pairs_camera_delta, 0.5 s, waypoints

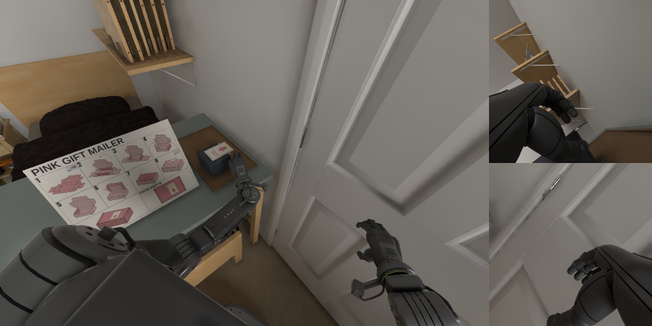R 313 207 490, 11 29 95, 20 -94 26, 58, tips 12 4 104, 18 75 105, 3 75 105, -11 75 103, -23 76 91. L -31 -9 793, -26 -24 94, 17 94 29, 32, tips 13 -17 104, 20 -62 105, 5 -62 105, -9 -34 55, -18 -33 50. Base. Head 28 46. Camera 1446, 0 -69 -72

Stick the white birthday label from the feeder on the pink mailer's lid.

R: position x=+0 y=+0 z=+0 thumb thumb_x=+0 thumb_y=+0 thumb_z=+0 index index_x=+0 index_y=+0 index_z=+0 middle middle_x=+0 middle_y=+0 middle_z=+0 ring ring_x=+0 ring_y=+0 ring_z=+0 little little_x=+0 little_y=+1 little_z=+0 | L: position x=-7 y=-21 z=+15 rotation rx=+0.1 ry=-11.1 rz=-10.0 grip=-1 thumb thumb_x=+0 thumb_y=-1 thumb_z=+0 index index_x=+0 index_y=+0 index_z=+0 middle middle_x=+0 middle_y=+0 middle_z=+0 ring ring_x=+0 ring_y=+0 ring_z=-1 little little_x=+0 little_y=+0 little_z=+0 | base forward=+0 left=+0 turn_left=+0.0 | head pan=-0.1 tilt=+0.0
